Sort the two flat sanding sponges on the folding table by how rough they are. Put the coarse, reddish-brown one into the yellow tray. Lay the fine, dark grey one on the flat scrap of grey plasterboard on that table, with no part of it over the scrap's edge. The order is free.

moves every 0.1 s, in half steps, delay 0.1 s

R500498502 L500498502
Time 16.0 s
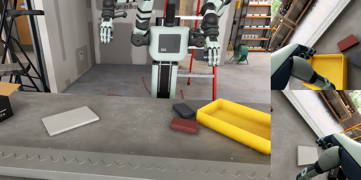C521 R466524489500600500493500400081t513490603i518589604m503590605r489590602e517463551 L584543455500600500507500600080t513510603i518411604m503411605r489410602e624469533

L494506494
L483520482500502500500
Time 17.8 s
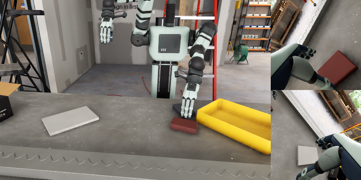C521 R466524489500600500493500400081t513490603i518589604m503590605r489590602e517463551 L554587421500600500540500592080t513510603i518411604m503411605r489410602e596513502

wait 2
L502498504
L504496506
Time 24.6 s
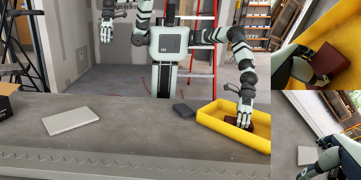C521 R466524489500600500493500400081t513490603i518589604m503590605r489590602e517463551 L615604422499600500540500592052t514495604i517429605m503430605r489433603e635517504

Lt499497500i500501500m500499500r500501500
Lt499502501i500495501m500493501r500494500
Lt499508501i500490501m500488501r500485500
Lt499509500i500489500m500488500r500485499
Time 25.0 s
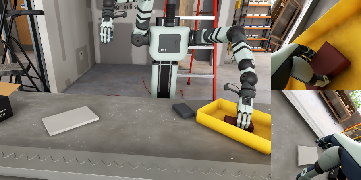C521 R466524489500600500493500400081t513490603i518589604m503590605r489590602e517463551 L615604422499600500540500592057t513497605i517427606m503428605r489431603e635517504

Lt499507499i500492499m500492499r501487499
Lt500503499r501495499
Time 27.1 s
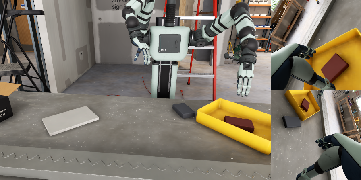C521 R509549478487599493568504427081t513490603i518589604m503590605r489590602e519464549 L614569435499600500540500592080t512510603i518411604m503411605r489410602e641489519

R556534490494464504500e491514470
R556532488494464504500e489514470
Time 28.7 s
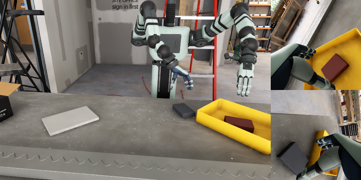C521 R558581465500594466597509525081t513490603i518589604m503590605r489590602e517488520 L615569435499600500540500592080t512510603i518411604m503411605r489410602e641489519

R508522494
hold
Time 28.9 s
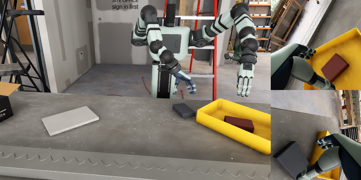C521 R561587463502594465596509528081t513490603i518589604m503590605r489590602e518493517 L615569434499600500540500592080t512510603i518411604m503411605r489410602e641489519

hold
hold
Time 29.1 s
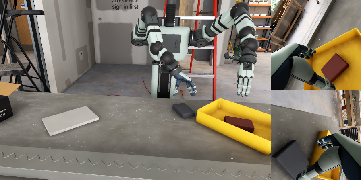C521 R561587462502594465596509528081t513490603i518589604m503590605r489590602e518494517 L615569435499600500540500592080t512510603i518411604m503411605r489410602e641489519

hold
hold
R496498502
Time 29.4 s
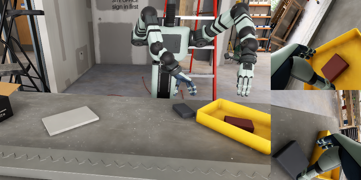C521 R561587462502594465596509528081t513490603i518589604m503590605r489590602e518494517 L615569435499600500540500592080t512510603i518411604m503411605r489410602e641489519

R496498504
R496498504
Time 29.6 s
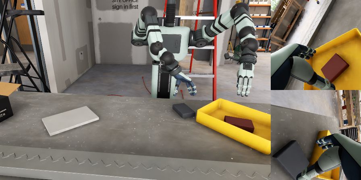C521 R561587462502594465596509528081t513490603i518589604m503590605r489590602e518494517 L615569435499600500540500592080t512510603i518411604m503411605r489410602e641489519

hold
hold
R494522496
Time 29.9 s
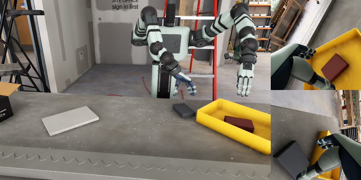C521 R561587463502594465596509528081t513490603i518589604m503590605r489590602e518494517 L615569435499600500540500592080t512510603i518411604m503411605r489410602e641489519

R490546488
R489566482502502500500
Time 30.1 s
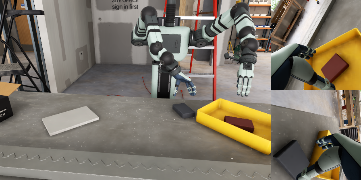C521 R561589462502593465596509528081t513490603i518589604m503590605r489590602e518495516 L615569435499600500540500592080t512510603i518411604m503411605r489410602e641489519

R491570478
R496558484
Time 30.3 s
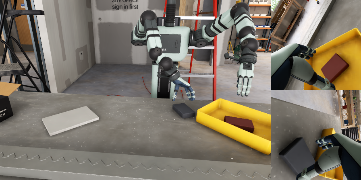C521 R560596460502594465596509528081t513490603i518589604m503590605r489590602e517501513 L615569435499600500540500592080t512510603i518411604m503411605r489410602e641489519

R498536490
R500514496
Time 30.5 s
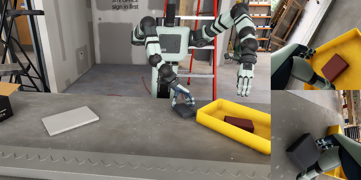C521 R559603458502594466596508527081t513490603i518589604m503590605r489590602e517507510 L614569434499600500540500592080t512510603i518411604m503411605r489410602e641489519

hold
R498500502
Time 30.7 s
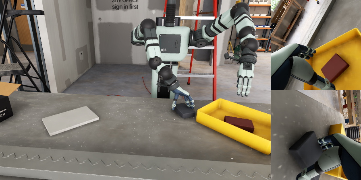C521 R559605457502594466596508527081t513490603i518589604m503590605r489590602e517509510 L615569435499600500540500592080t512510603i518411604m503411605r489410602e641489519

hold
hold
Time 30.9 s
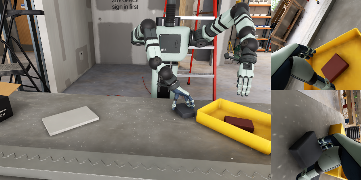C521 R559605457502594466596508527081t513490603i518589604m503590605r489590602e517510510 L615569435499600500540500592080t512510603i518411604m503411605r489410602e641489519

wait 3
Rt500501500i500499500m500499500r500499500
Rt500504501i500496501m500495500r500496500
Rt500507501i500493501m500492500r500492500
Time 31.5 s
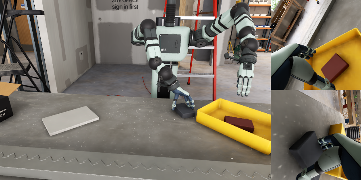C521 R559605457502594466596508527081t513490603i518589604m503589605r489590602e517510510 L615569435499600500540500592080t512510603i518411604m503411605r489410602e641489519

Rt500509501i500490501m500490500r500490500
Rt500511500i500489500m500490500r500490500
